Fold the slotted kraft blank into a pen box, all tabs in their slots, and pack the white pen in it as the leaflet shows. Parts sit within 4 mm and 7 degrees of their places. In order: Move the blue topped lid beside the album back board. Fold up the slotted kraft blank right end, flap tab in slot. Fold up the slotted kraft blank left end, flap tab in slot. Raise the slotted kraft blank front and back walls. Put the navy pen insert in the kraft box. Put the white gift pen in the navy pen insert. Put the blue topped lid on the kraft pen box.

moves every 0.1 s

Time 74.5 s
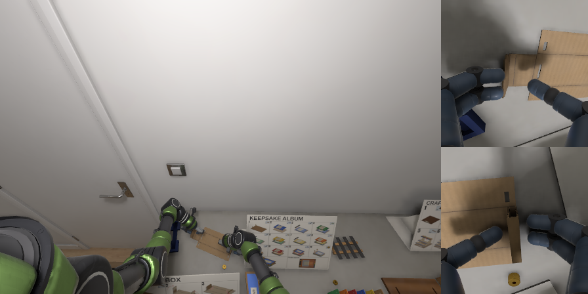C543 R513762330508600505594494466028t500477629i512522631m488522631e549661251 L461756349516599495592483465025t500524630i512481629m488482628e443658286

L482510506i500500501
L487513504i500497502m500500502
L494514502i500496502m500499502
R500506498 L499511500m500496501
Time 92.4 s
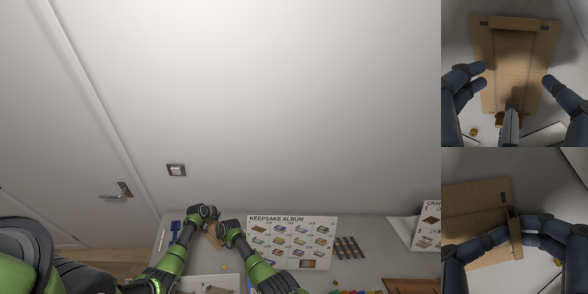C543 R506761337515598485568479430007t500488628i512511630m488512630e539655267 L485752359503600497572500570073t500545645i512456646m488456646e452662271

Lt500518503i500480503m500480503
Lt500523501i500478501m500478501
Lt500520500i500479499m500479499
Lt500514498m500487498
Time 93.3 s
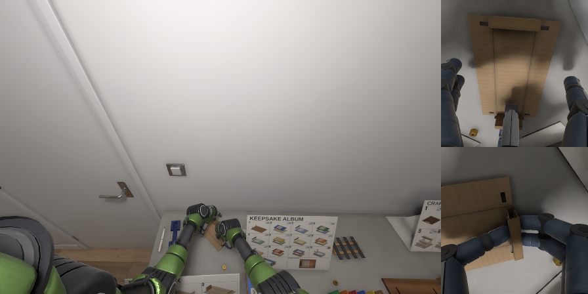C543 R506760337515598485568479430007t500488628i512511630m488512630e539655266 L485752358503600497572500570126t500575645i512426647m488426647e452662271

R499480500m500498499 L499509498500499500500
R498476501499500499500 L499511498500498500500
R498476501499500499500 L499512498
R498476501498500499500t500502499 L499512498501498500500
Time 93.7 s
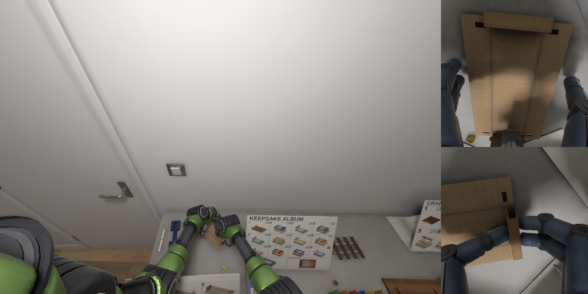C543 R505752337516597484568477430007t500487629i512511630m488512630e541656263 L485756358503600497571500571126t500575646i512426647m488426647e452661272

R498480501 L499510498
R499487501499500499500i500499500
hold
hold
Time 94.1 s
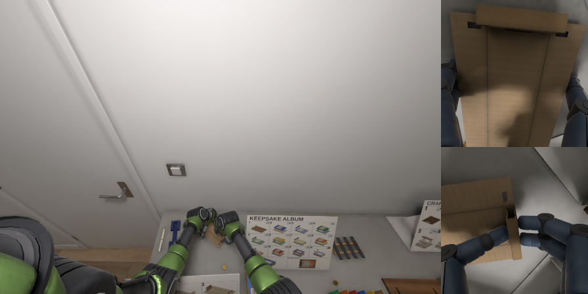C543 R505748338517597483568476430007t500487629i512511630m488512630e541657262 L484758358503600498570500572126t500575646i512426647m488426647e453661273

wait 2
Lt500492500i500508500m500508500
Lt500488500i500512500m500512500
Lt500492500i500508500m500508500
Lt500500502i500497501m500498501
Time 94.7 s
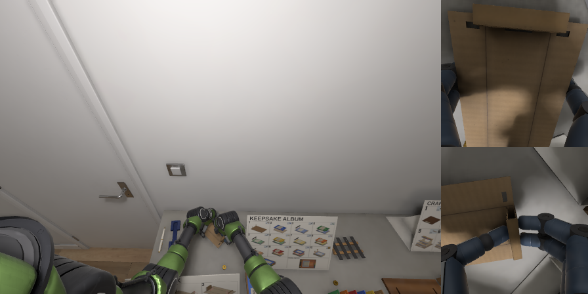C543 R505748338517597483568476430007t500487629i512511630m488512630e541657262 L484758358503600498570500572117t500569645i512434646m488434646e453661273

Lt500498503i500498502m500499502
Lt500494504i500503503m500503503
hold
Lt500493502i500507502m500507502
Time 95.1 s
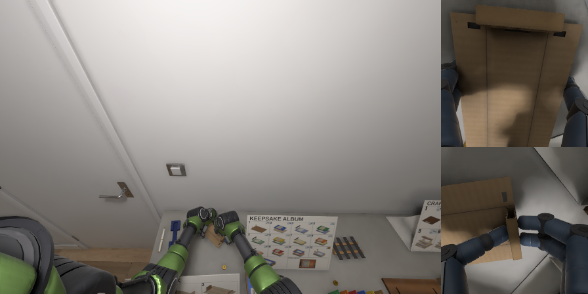C543 R505748338517597483568476430007t500487629i512511630m488512630e541657262 L484758358503600498570500572121t500570647i512431648m488431648e453661273

hold
Li500506501
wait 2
R501504498501499501500m500499500 L500497499t500491502i500505502m500507502
R502510498502497501500t500501500 L500496499t500488503i500507502m500509502
R502515497503497502500t500499500i500501500m500501500 L500495499i500508502
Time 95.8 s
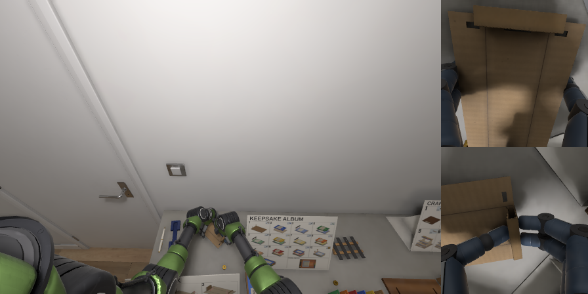C543 R505750338516597483569477431007t500487629i512512630m488512630e541657262 L484758358503600498570499572119t500568647i512432648m488432648e452661272

R503517497503498503500t500498500i500502500m500502500 L500495498i500510503
R502518497t500496500i500504500m500503500
R502519498t500495500i500504500m500504500
R500518499t500487500i500512500m500512500
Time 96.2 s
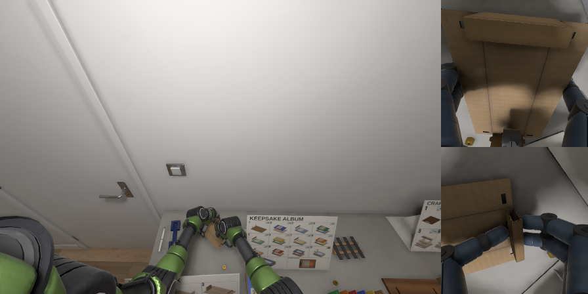C543 R506756337514598486570480432014t500484629i512515630m488515631e541656264 L484757358503600498570500572118t500568647i512432648m488434648e452662272

R499515501500500499500t500485500 L501499500
R498511501t500487500
R498507501t500491500i500504500
Rt500494502 Lt500490502i500509502m500508502
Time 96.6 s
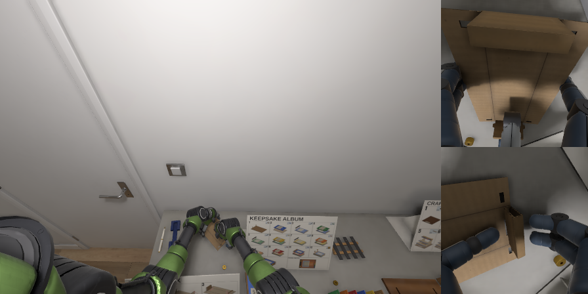C543 R505760338515598486570479432033t500474626i512525630m488525631e539654268 L484757358503600498570500572115t500566648i512434649m488434648e452661272

hold
R499502499t500492505
hold
Rt500491506
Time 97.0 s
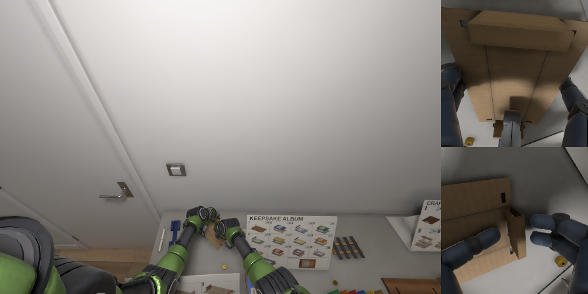C543 R505761339515598486570480432033t500476626i512526630m488526631e538654269 L484757359503600498570500572114t500566648i512435649m488435648e452661273

Rt500490506
Rt500489506
Rt500488506
Rt500487506 Lt500489502i500510502m500510502
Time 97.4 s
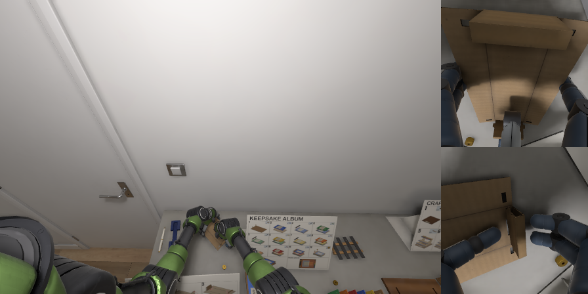C543 R505760339515598487570480432033t500476627i512526630m488526631e538654269 L484757359503600498570499572114t500566648i512435649m488435648e452661273

Rt500486506 L501500499501500501500t500478503i500518503m500518503
Rt500486506 L501501499502500503500t500470503i500524503m500524503
Rt500486506 Lm500524503
Rt500486506 L501501498t500471501i500524502m500524502
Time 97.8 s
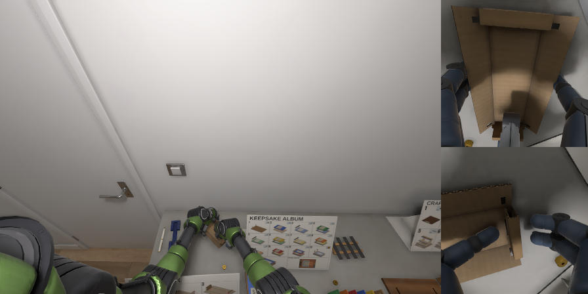C543 R505761338514598487570480432036t500472630i512526630m488526631e538654269 L484757359501600499570500572087t500551650i512447650m488447650e453661272

Lt500479497i500518499m500517499
Lt500482496i500515498m500513498
Lt500483494i500517495m500516496
R501503498t500490503 L501499499t500474489i500530490m500529491
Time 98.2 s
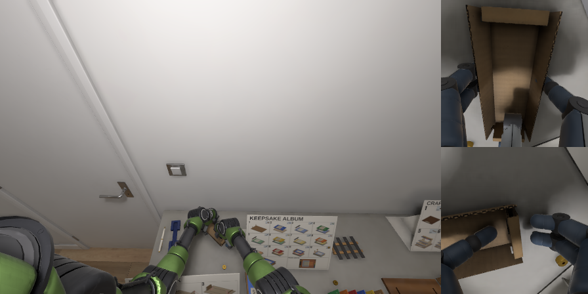C543 R505760339514598487570480432038t500471631i512526630m488526631e538654269 L484758358500600499570500571060t500536647i512459649m488459649e453662272

Rt500491502 L501497500t500472489i500532490m500531491
Lt500473490m500528492
Rt500492502 L501496500t500478494i500520496m500520496
Rt500493502 L501496500t500482496i500517497m500517497
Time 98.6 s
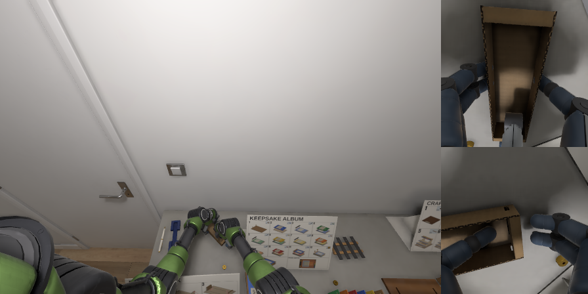C543 R505760339514598487570481432038t500470630i512526630m488526631e539654268 L484757358500600499570500571051t500533644i512465647m488465647e453662272

L501496500t500485497i500515497m500515497
Rt500494503 Lt500487497i500514497m500515497
Rt500495503 L501497500i500515497m500514497
Lt500488498i500514498
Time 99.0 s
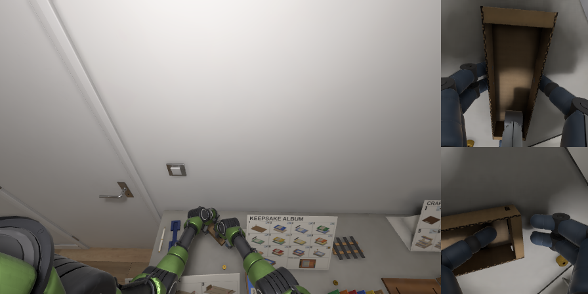C543 R505760339514598487570481432038t500471630i512526630m488526631e539654269 L484757358500600499570500571052t500534645i512464647m488465647e453662271

Rt500495503 Lm500513498
Rt500496502
hold
Lt500488498i500513498
Rt500497502 Lm500512498
Lt500489498
R502501496 Li500512498
R502495496t500497502
R502488496t500498502
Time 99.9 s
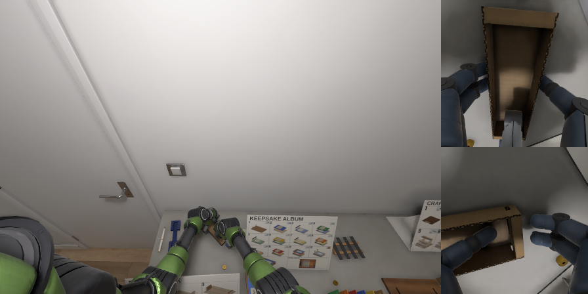C543 R505760339515598487570480432039t500470631i512526630m488526631e539654268 L484757358501600499570500571053t500534645i512465647m488465647e453662271

R501479497
R500473495t500502499
R501470487500500498500t500503498
R504470475500499495500t500503498 L502499498501503500500
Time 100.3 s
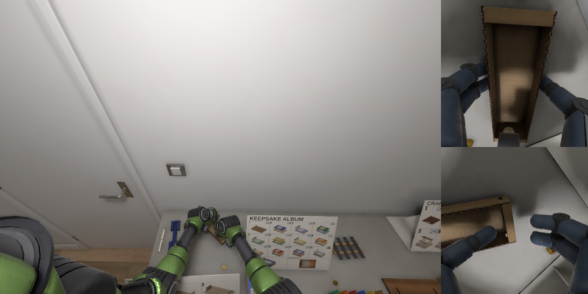C543 R505752337515598486570479432038t500470631i512526630m488526631e541657260 L484756358501600499570500571053t500535645i512465647m488465647e452662271

R507470462501498493500 L505499497501510500500
R513471451502498492500 L509499496500517500500m500511498
R520472444502499493500 L512499496500522500500
R530474444502500495500t500501500 L513498496500524500500
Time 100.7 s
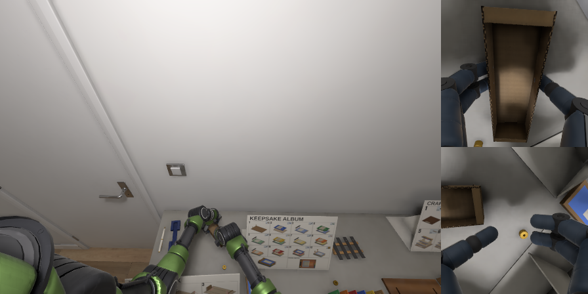C543 R509742322523597489570475433036t500472630i512526630m488526631e549663243 L487756358500600500581500559053t500535645i512465647m488465647e453661272

R541478448500501499500 L513499495500525500500
R552484455499502504500 L513499496500525500500
R561490463497504510500 L512500496500525499500
R567495469496505514500 L511501496500523499500
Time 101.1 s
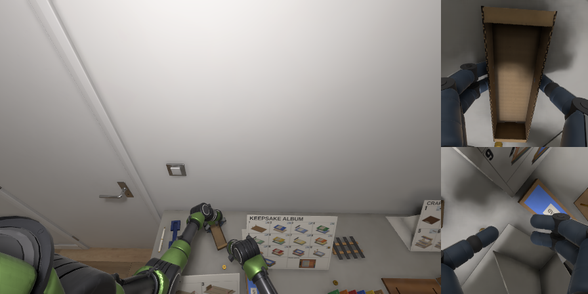C543 R525736307520597488569478431036t500473630i512526630m488526631e559663222 L491756357500600500595500532053t500535645i512465647m488465647e454660277

R570498474496505516500 L510502497500520499500
R570499476497505516500 L508503497500515500500
R570500476498506515500 L504502498500509500500
R569500476500506514500
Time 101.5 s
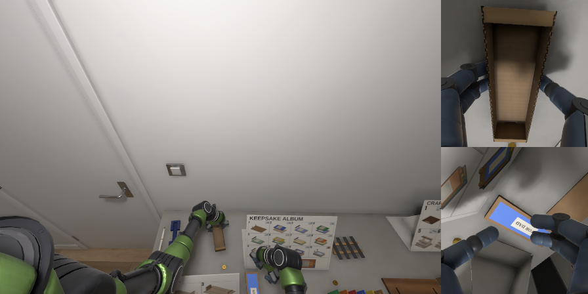C543 R549735298499599483568488428036t500473630i512526630m488526631e553662210 L494757356500600500599500513053t500535645i512465647m488465647e455659281

R568501476501506513500
R565501478503507511500
R560501480503507509500
R553501482503506507500
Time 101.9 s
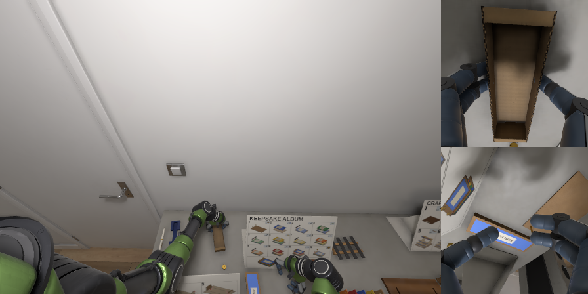C543 R571735291483598487563501422036t500473630i512526630m488526631e545662214 L494757356501600500599499512053t500535645i512465647m488465647e456659281

R546502485503505506500
R535501489502504504500
R521501493501503502500
hold
